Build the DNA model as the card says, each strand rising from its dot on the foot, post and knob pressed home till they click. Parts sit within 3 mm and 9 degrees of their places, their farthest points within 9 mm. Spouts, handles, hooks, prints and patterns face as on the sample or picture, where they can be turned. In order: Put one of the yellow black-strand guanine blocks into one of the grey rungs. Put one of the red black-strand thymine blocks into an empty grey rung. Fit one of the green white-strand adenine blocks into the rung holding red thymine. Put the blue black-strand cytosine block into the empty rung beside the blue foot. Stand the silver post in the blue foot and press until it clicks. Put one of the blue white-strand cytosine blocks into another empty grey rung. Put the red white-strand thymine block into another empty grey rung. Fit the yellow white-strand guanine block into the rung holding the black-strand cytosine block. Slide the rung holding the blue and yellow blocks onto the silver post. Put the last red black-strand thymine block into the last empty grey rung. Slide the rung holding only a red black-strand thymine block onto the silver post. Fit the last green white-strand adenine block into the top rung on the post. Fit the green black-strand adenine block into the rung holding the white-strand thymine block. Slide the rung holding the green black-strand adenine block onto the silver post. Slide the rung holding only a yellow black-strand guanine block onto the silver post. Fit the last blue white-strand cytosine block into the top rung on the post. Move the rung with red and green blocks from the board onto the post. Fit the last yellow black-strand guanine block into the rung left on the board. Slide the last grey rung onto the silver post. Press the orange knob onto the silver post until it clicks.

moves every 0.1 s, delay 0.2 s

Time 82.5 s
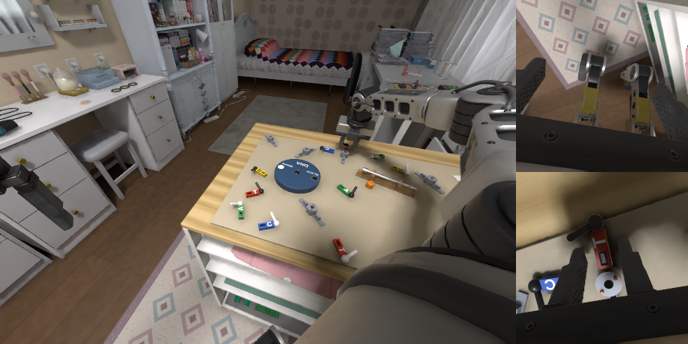C541 R586599401513595527590501456033e592530317 L422553277500600500582500557110e383509217 E466541

R540488489499537500500
R542493487500540500500
R540496487500539499500
R537496488500535499500e493497506 Le500500500
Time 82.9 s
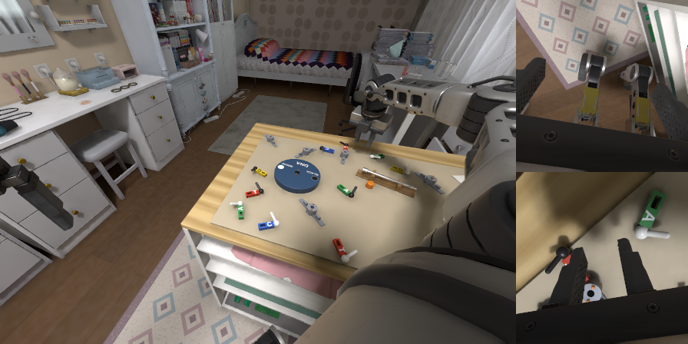C541 R601593396524596517556500417033e593529316 L422553277500600500582500557110e383509217 E466541

R527497491500527500500
R518497494500518500500
R509499497500509500500
hold
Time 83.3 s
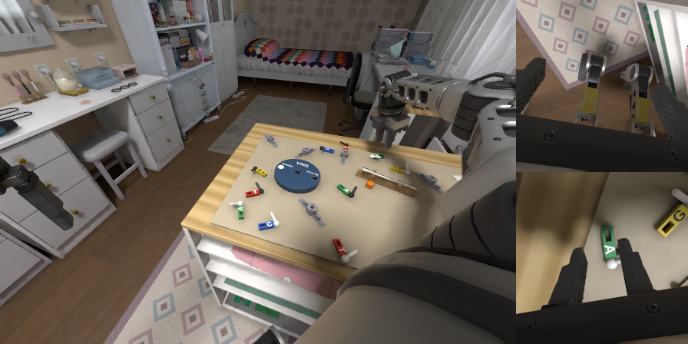C541 R614592392529596505517500402033e591529318 L422553277500600500582500557110e383509217 E466541

hold
R500510499499499499500
R499520498
R499523499500500499500
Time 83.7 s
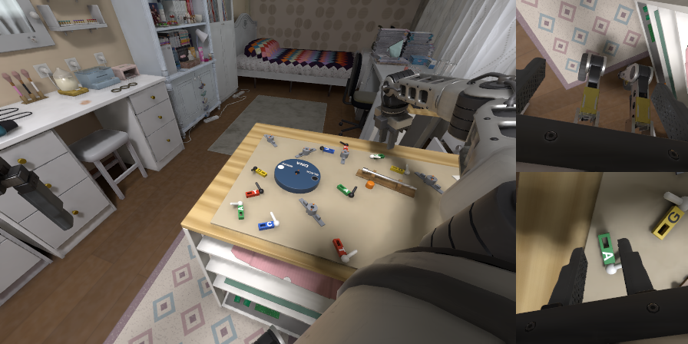C541 R615593392529596504515500401033e590529319 L422553277500600500582500557110e383509217 E466541

R500522500
R500518500
R500513500
R500507500
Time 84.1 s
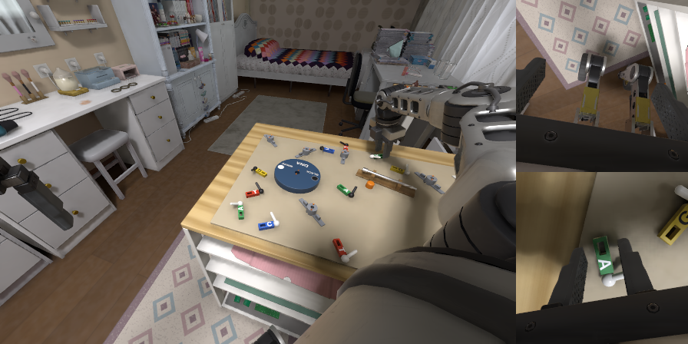C541 R614603391530595504515500401033e588532320 L422553277500600500582500557110e383509217 E466541

hold
hold
hold
R500500500500500500477
hold
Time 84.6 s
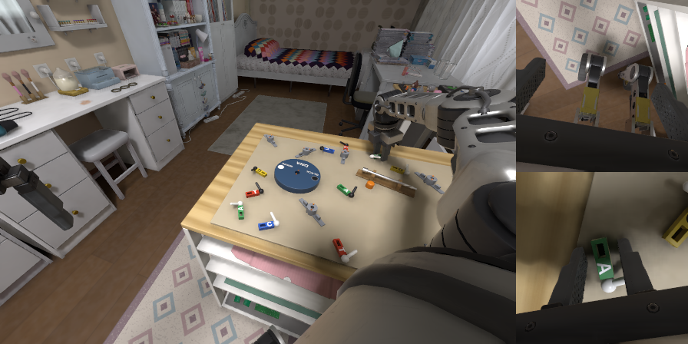C541 R614605392530595504516500401033e588533320 L422553277500600500582500557110e383509217 E466541

hold
hold
R500495500500500500495
R500488500
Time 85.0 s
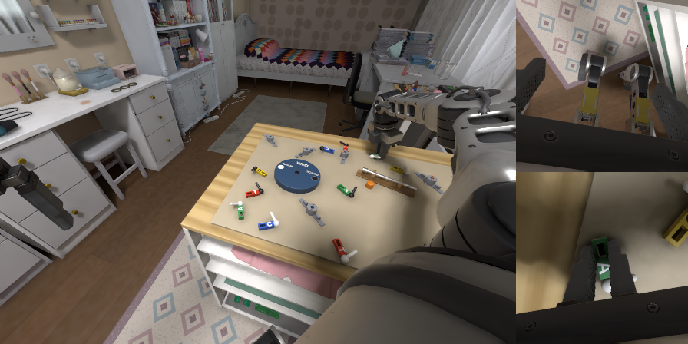C541 R614605392530595504515500401014e588533320 L422553277500600500582500557110e383509217 E466541

R495480499500496500500
R485473498500488500500
R474476497500479501500
R464488495500471501500
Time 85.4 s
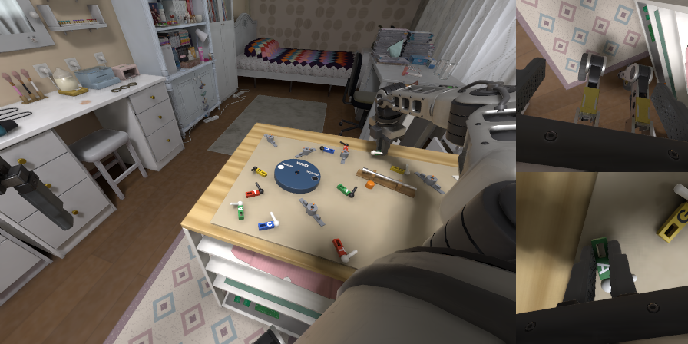C541 R611596391530595507524500403014e593530316 L422553277500600500582500557110e383509217 E466541

R457497494500467500500
R454500494500465500500
R456500493499466501500
R460501493499469501500
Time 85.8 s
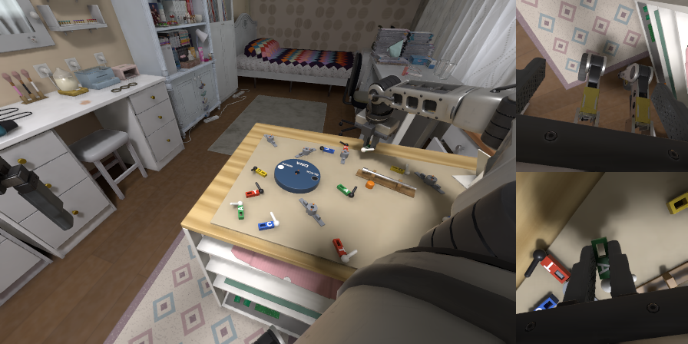C541 R594593389523595520566500425014e600529309 L422553277500600500582500557110e383509217 E466541

R467501495499475501500
R477500497500483501500
R486500498500490501500
R495501499500496500500
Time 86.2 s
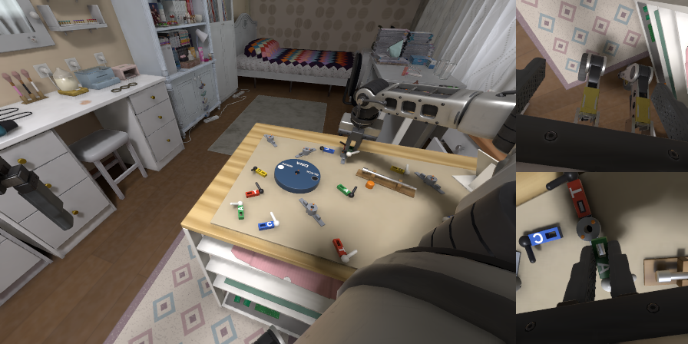C541 R579593387513596526589500455014e602530307 L422553277500600500582500557110e383509217 E466541

hold
R500500500
hold
R501503500
R502508501499500500500
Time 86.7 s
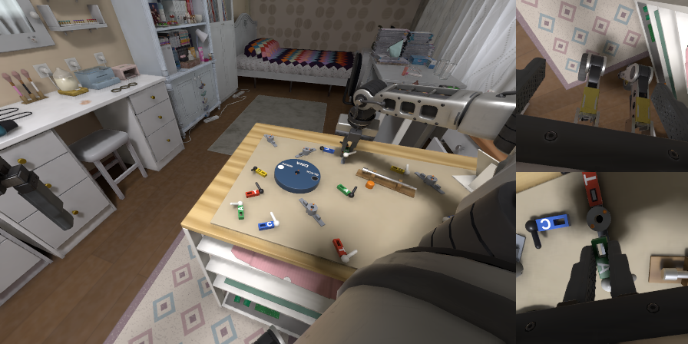C541 R578593386512596527591500459014e602530307 L422553277500600500582500557110e383509217 E466541

R502512501
R501513501499500501500
R500512500
R500511500
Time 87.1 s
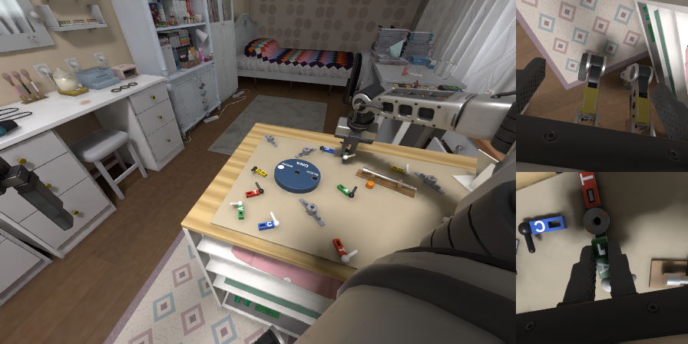C541 R578598387512596526591500459014e601530308 L422553277500600500582500557110e383509217 E466541

R500511500
R500510500
R500508500
hold
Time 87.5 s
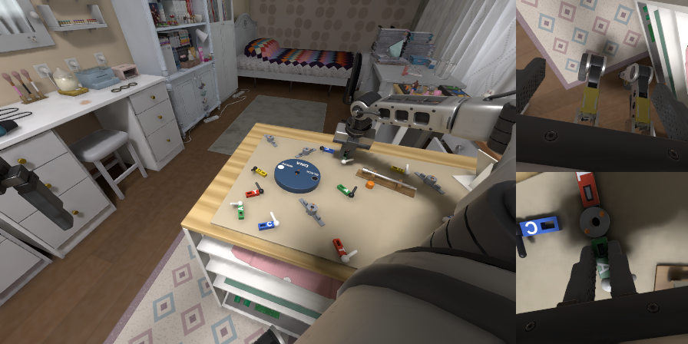C541 R578602387511596525591500459014e600530309 L422553277500600500582500557110e383509217 E466541

hold
R500500500
hold
R500500500500500500519
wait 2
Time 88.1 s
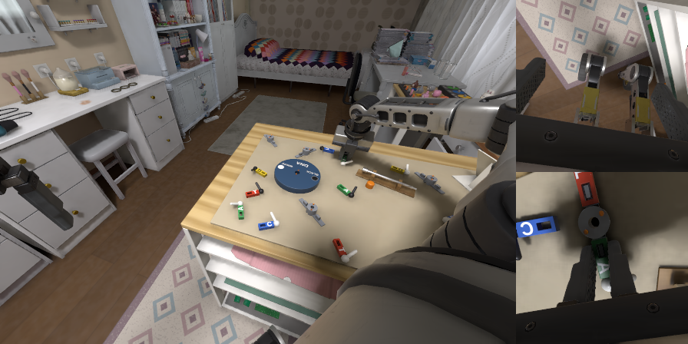C541 R578603387511596525591500459014e600530309 L422553277500600500582500557110e383509217 E466541

hold
R500495500
R500487500
R499481501499507500500
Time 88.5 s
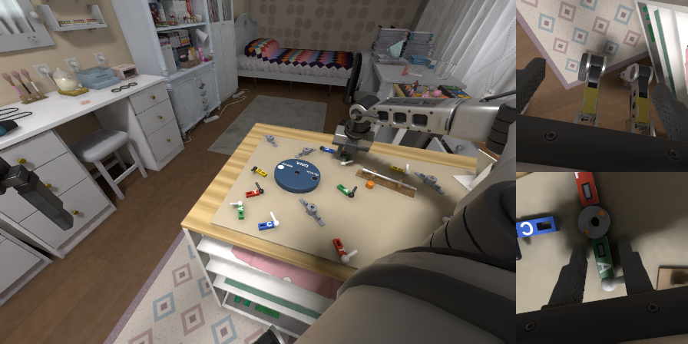C541 R578603387511596525591500459033e600530309 L422553277500600500582500557110e383509217 E466541

R498481505497517501500
R496485508496526503500
R495492510496532504500e479493521 Le500500500
R494497510496535504500
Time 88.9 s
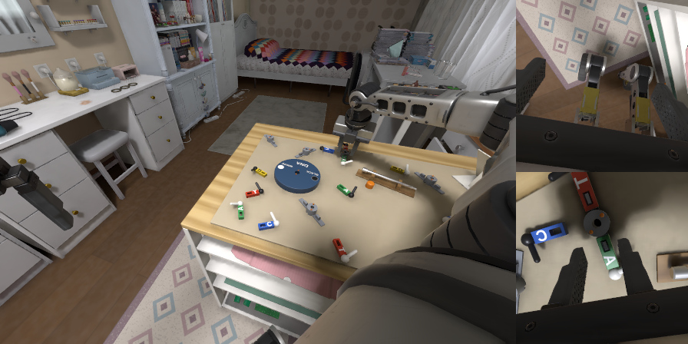C541 R577595389514597519579500439033e597529312 L422553277500600500582500557110e383509217 E466541

R494497511496536504500
R494499510497536505500
R493499511498536506500
R492498512499536506500
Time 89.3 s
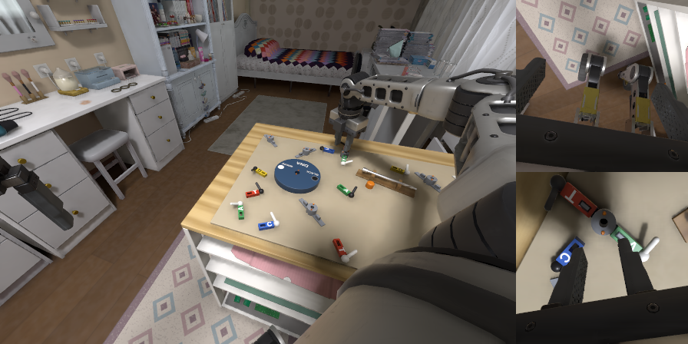C541 R575594393514599505535500407033e586528322 L422554277500600500582500557110e383509217 E466541

R492498512500536506500
R493498512501534506500
R494499511501531505500
R495499509501525504500
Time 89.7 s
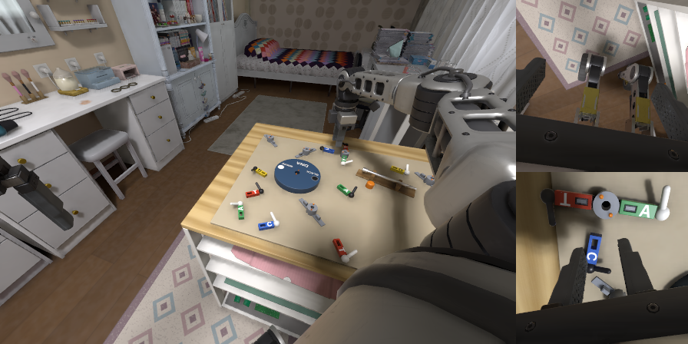C541 R571593398505600499482500402033e576529328 L422554277500600500582500557110e383509217 E466541

R496499507501518503500
R498499504501511502500
hold
hold
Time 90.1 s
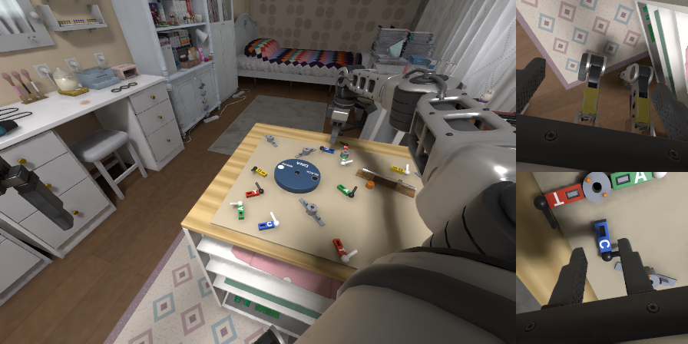C541 R570593401500600500454500411033e571530330 L422554277500600500582500557110e383509217 E466541

R499509500
R499518499
R499522499
R500522500
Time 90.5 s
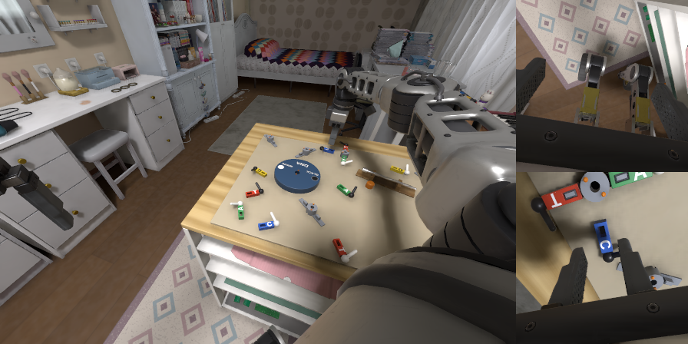C541 R569596401500600500453500411033e570532330 L422554277500600500582500557110e383509217 E466541

R500518500
R500514500
R500507500
hold
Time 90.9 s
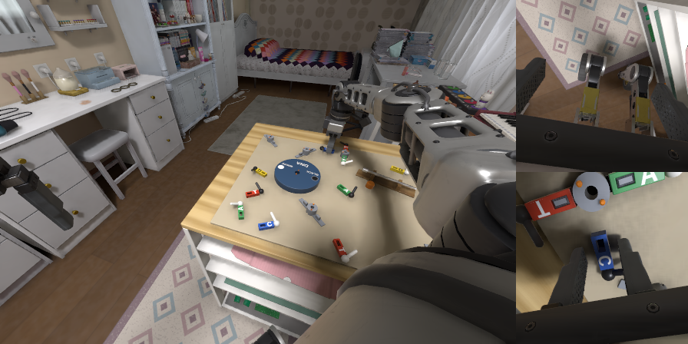C541 R569605401500600500454500411033e568536330 L422553277500600500582500557110e383509217 E466541

hold
R500500500500500500477
hold
R500500500
hold
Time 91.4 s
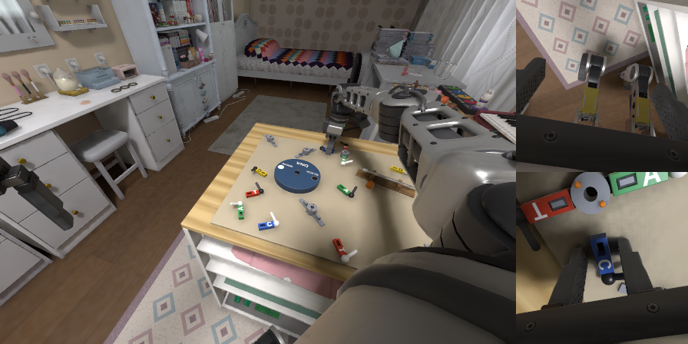C541 R569605401500600500454500411015e568536330 L422553277500600500582500557110e383509217 E466541

R500498500
R500491501500500500495
R499483500500499500500
R491476497500491500500
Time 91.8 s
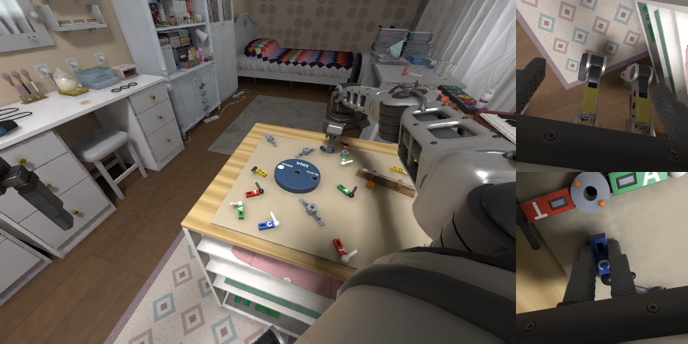C541 R569603401500600500454500411014e568535330 L422553277500600500582500557110e383509217 E466541

R482474495500482500500
R473483494500474500500
R466494493500467500500e502491499 Le500500500
R463499492500464500500
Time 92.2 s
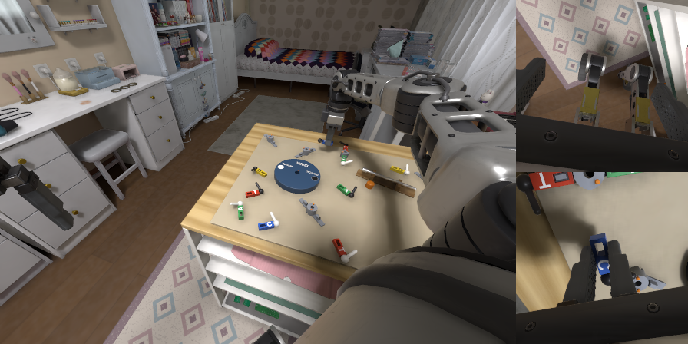C541 R562594400500600500477500403014e573530329 L422553277500600500582500557110e383509217 E466541

R463500491500464500500
R466501492500467500500
R470501493500471500500
R478501495500478500500
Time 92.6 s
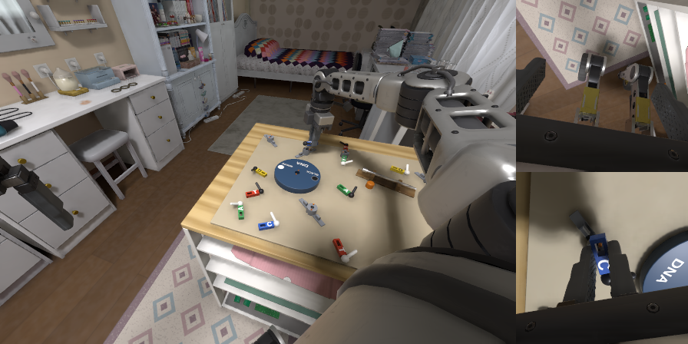C541 R546594396500600501530500405014e572528329 L422554277500600500582500557110e383509217 E466541

R485500497500486500500
R492500499500493500500
hold
R501500500
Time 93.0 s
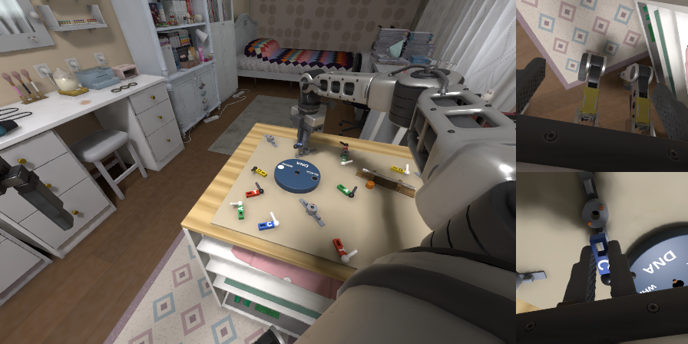C541 R539594395500600501552500415014e570528330 L422554277500600500582500557110e383509217 E466541

hold
R500502500
R500511499
R500519498499501500500
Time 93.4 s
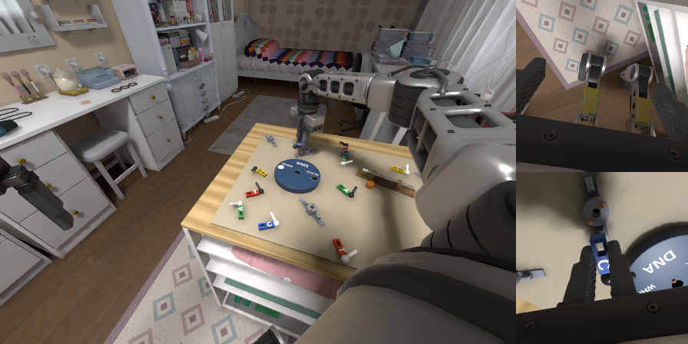C541 R539594395500600501552500415014e570528330 L422554277500600500582500557110e383509217 E466541

R500518498
R499513499
R499511500
R500509500
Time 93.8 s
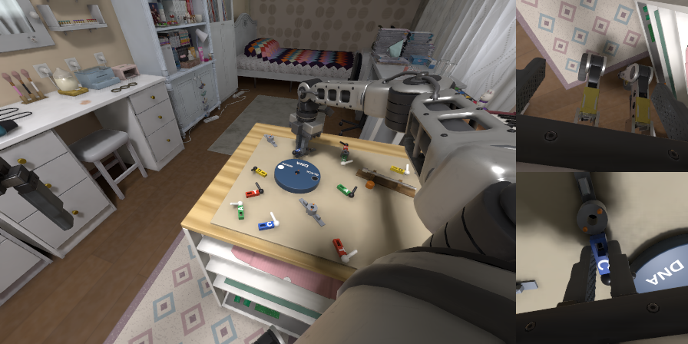C541 R539602394500600500552500414014e569531330 L422554277500600500582500557110e383509217 E466541

R501506500
R500502500
hold
hold
